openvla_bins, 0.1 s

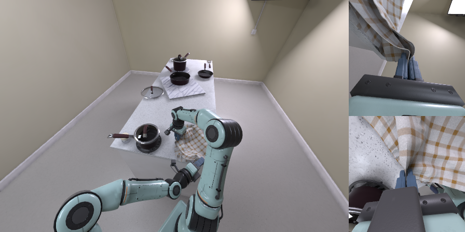R 23 148 786, 0 73 69, 81 41 -43, 7. L 148 243 628, 72 -26 64, 25 -77 -59, 7. Camera 1623, 0 -72 -69

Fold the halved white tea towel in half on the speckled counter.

130 124 126 128 130 130 20 128 126 127 128 127 129 15
